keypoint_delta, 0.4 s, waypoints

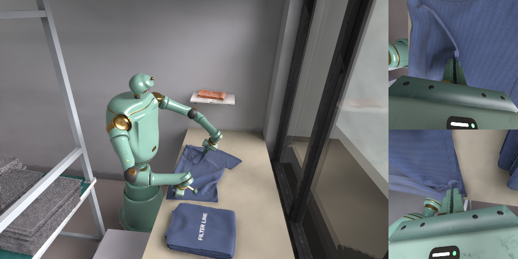R -102 1028 1090, -28 87 40, -14 38 -92, 4. L 89 1030 1547, -40 89 22, 89 43 -12, 4. Base. Camera 1877, 0 47 88, 100 -1 0

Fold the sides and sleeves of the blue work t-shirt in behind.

R494492500508500506507504498 L483466496515502513506500514 B500500500
